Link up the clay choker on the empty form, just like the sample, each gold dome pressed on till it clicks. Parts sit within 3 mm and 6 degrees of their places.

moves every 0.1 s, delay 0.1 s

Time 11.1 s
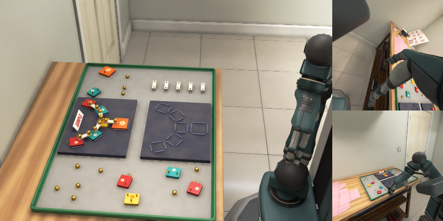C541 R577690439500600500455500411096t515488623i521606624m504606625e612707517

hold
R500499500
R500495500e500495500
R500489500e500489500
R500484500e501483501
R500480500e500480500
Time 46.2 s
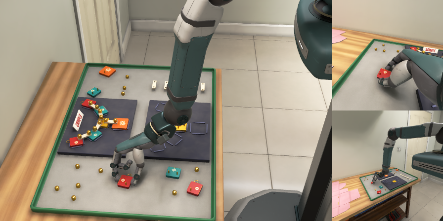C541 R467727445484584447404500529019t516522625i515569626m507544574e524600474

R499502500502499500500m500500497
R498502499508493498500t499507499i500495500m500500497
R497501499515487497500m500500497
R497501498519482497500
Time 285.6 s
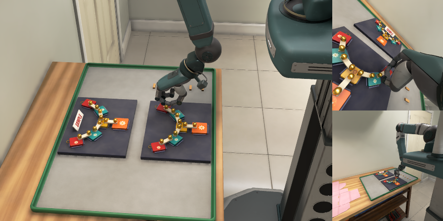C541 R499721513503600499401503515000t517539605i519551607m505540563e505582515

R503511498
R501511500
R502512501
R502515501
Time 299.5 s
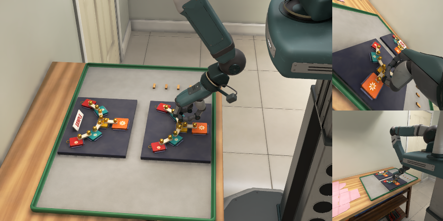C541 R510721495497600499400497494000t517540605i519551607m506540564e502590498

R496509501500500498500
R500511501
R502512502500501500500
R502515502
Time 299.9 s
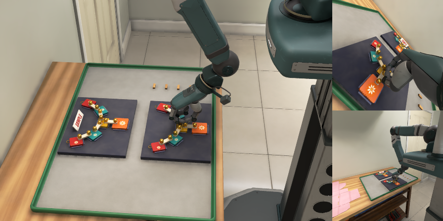C541 R509724495500600500400500495000t517540604i520551605m506540564e502590499

R501517502
Rt500501501
R501516502
hold
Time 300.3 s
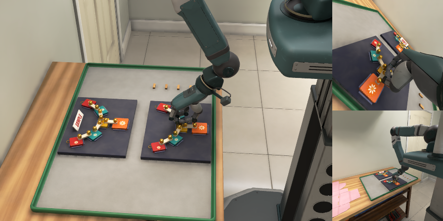C541 R509724496499600499400499495000t518539601i520551603m506540564e502591499

Ri500499502
hold
hold
R501507500
R501500500
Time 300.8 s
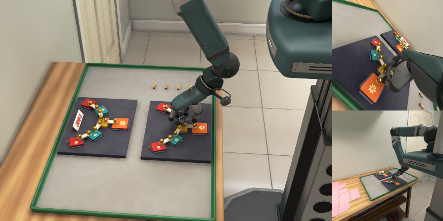C541 R509725496499600499400499495000t518539600i520552602m506540564e502591499

R500496500501499500500
R499493498501498500500
R492490490500496500500
R484490481500494499500
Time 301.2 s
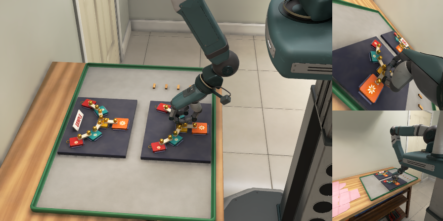C541 R509723495500600500400500494000t517539604i520551605m506540564e502589499

R481497477500493498500
R484505478500493498500
R491509487
R497510495
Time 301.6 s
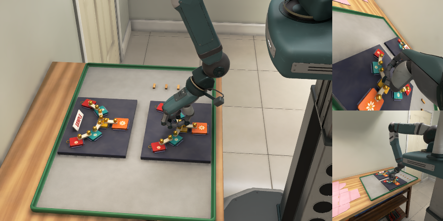C541 R502722487502600500401502485000t517539604i520551605m506540564e505583491

R499510500
R501511501500500500500
R501514502
R502517502
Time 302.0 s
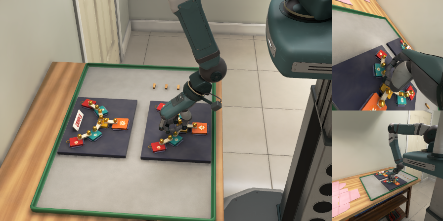C541 R501724486502600500401502484000t517540602i520551604m506540564e504586490

hold
R502515502t500501502
hold
Ri500499503
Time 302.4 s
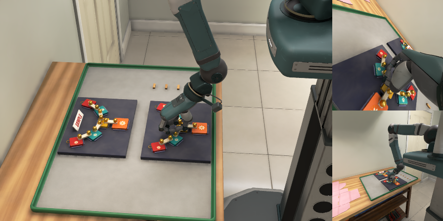C541 R501725486501600500401501484000t517539600i520552601m506540564e504587490

hold
hold
R500507502
R500500501
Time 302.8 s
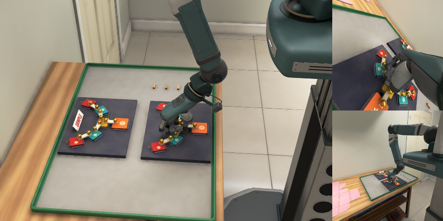C541 R501725486502600500401501484000t517539600i520552601m506540564e504587490

R500495500
R500492500501499500500
R496490496500498503500
R492491492499497507500
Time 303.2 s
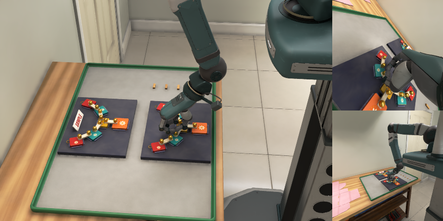C541 R501723485503600500401503483000t517539603i520551605m506540564e505584490

R490497489498497508500
R491504490499498507500
R495509494499499504500
R499510498
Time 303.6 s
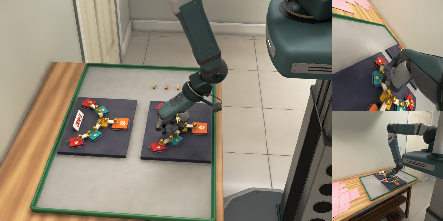C541 R498721482493600499402493480000t517539603i520551605m506540564e505586487

R500511500
R500511501
R501514502
R501518503
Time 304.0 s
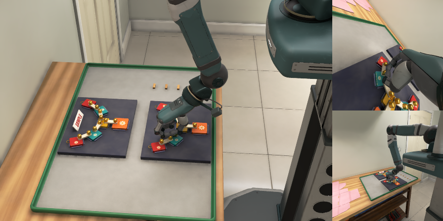C541 R497724481491600498402491480000t517539602i520552603m506540564e504590487

R501517502t500501501
Ri500498502
hold
Rt500500503i500498503
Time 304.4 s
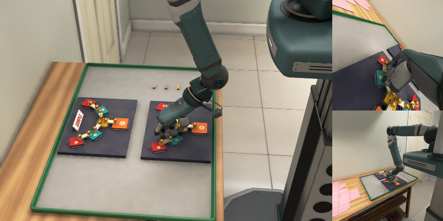C541 R497725481491600498402491480000t517540599i520553601m506540564e504591487

hold
hold
R500507501
R499499500
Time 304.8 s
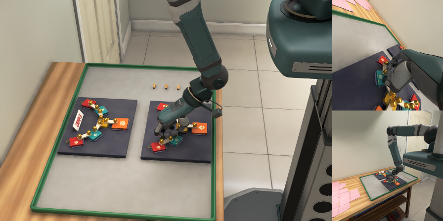C541 R497725481491600498402491480000t517540599i521554601m506540564e504591487

R499494500
R499491499
R493490496501499497500
R487491492502498494500
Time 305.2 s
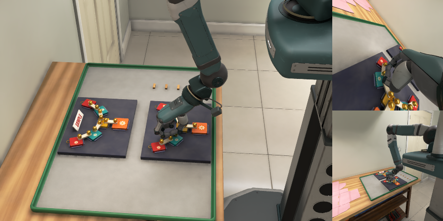C541 R497723481492600498402492480000t517539602i520552604m506540564e504588486

R484497491502498493500
R486504492502498493500
R492508495
R497509498500500498500
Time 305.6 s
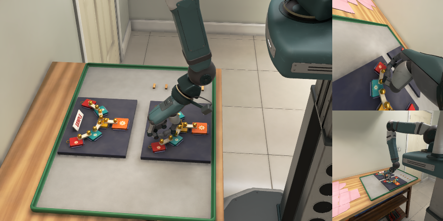C541 R492722478501600500403501477000t517539602i520552604m506540564e506581485

R500511501
R500511502
R502513502
R502516502
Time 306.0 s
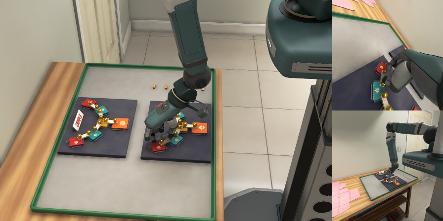C541 R491724477502600500403502477000t517539601i521551602m506540564e506584485

R502516502t500500501
hold
hold
R502515502500500500500
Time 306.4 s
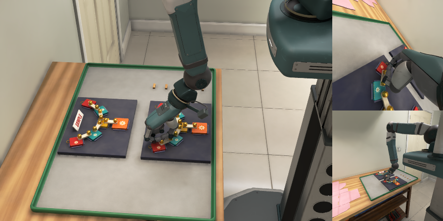C541 R491725478502600500403503477000t517540600i521552601m506540564e506584485

hold
hold
R501515502501500497500
R501516502501500495500
R501516502501500496500
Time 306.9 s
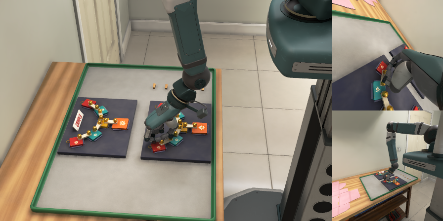C541 R491725478506600501403506478000t517540599i521552600m506540564e506583485

hold
hold
hold
hold
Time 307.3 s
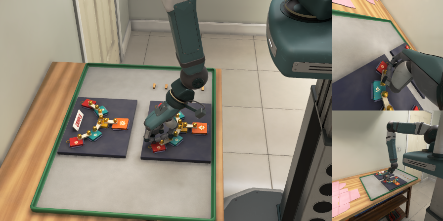C541 R491725477507600501403507478000t517540599i521552600m506540564e506583485

R501507501
R501499500501499499500
R500495500
R501489501
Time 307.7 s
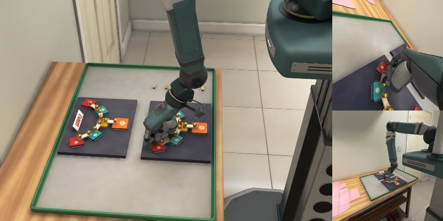C541 R491724477508600502403508477000t517539601i520552603m506540564e507581485

R501478502500500501500
R501468504
R502462513500503502500
R505461525500507502500
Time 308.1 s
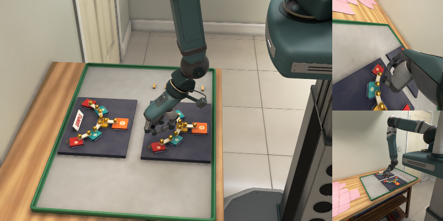C541 R491714478507600502403507477000t517539602i520552604m506540564e509574486

R507468538499511502500
R509477546500513503500
R510486551500515503500
R510491552500516502500
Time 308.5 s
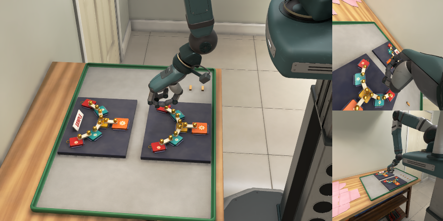C541 R495702493503600500400503493000t517539602i520552604m506540564e514561497

R510496552500516502500
R509498548501514502500
R506500531501509501500
hold
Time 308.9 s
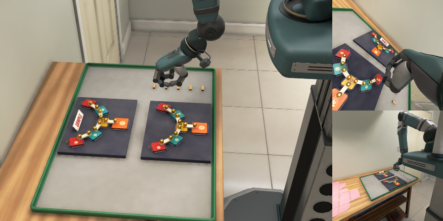C541 R498700512500600500401500514000t517539602i520552604m506540564e515560512

R501501503
hold
hold
R500500501
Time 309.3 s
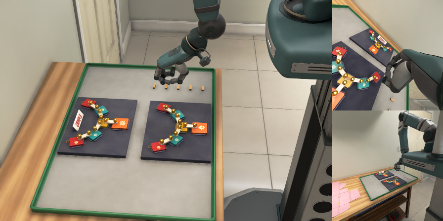C541 R498700514500600500401500515000t517539602i520552604m506540564e515560515

hold
R499500501
hold
hold
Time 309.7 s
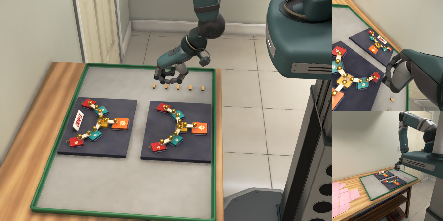C541 R498700514500600500401500515000t517539602i520552604m506540564e515560515

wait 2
Rt500500501i500501502m500500501
Rt501494509i499511514m500499513
Rt500476521i499532522m499510541
Rt498461522i500545518m499541557
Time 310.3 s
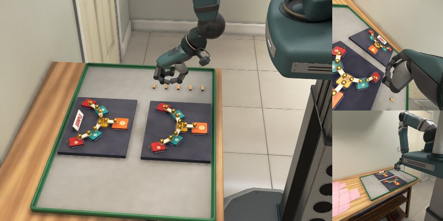C541 R498700514500600500401500515000t517538604i520554608m506539567e515560515

Rt498461513i502539507m498564547
Rt500471502m499556522
Rt500485497i501510497
Rt499492498m500513499
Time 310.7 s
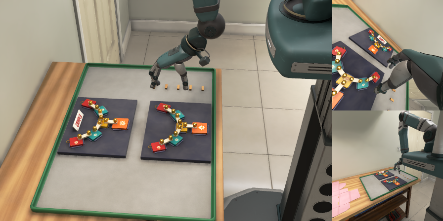C541 R498700514500600500401500515087t516495625i521600626m504594626e515560515

Rt499497499
hold
hold
hold
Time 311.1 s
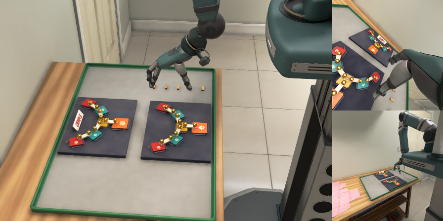C541 R498700514500600500401500515096t515488623i521603625m504606625e515560515

hold
hold
hold
hold
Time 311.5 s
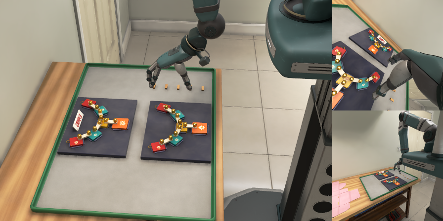C541 R498700514500600500401500515096t515488623i521603625m504607625e515560515

hold
hold
